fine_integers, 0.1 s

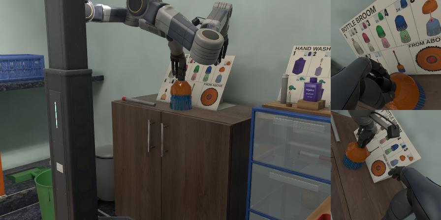R 430 -276 246, 0 0 -100, 77 63 0, 96, tips 15 -22 118, 21 115 118, 4 116 120, -12 116 116, -28 110 98. L 486 -40 165, 0 -1 -100, -85 -53 0, 27, tips 16 -26 124, 21 -68 125, 4 -68 125, -13 -61 122, -27 -62 109. Base. Camera -756 -1115 344, 71 68 -21, 69 -72 0
42984,-27639,24612,-13440,-28386,-3,9600,1457,-2158,11783,2134,11518,11839,419,11601,11960,-1226,11619,11610,-2765,11035,9801,48621,-3993,16456,27426,-15231,48,2653,1594,-2618,12406,2148,-6774,12531,384,-6769,12547,-1251,-6092,12150,-2716,-6231,10922,0,0,0

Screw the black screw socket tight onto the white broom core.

43059,-27646,24546,-13436,-28379,13,9600,1463,-2167,11781,2130,11522,11835,424,11605,11954,-1222,11624,11604,-2842,11311,9564,48544,-3932,15991,23219,-21103,28,1156,1896,-6509,10707,2014,-4437,11733,493,-5296,12030,-1252,-6084,12153,-2707,-6227,10923,11,-4,-1
